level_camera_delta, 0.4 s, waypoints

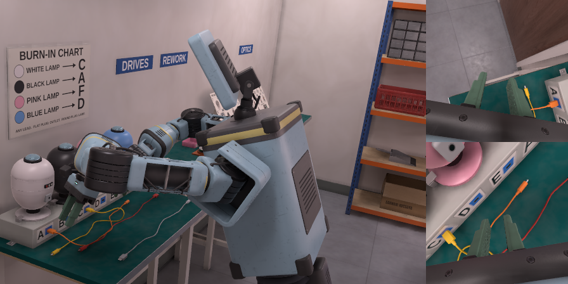R -280 717 1635, -31 86 41, 84 4 54, 23. L -354 625 1203, -35 89 -29, -63 0 78, 34. Base. Camera 807, 3 28 96, 99 -10 0

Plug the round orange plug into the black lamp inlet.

R526506567498550503500 L500500500 B500500500
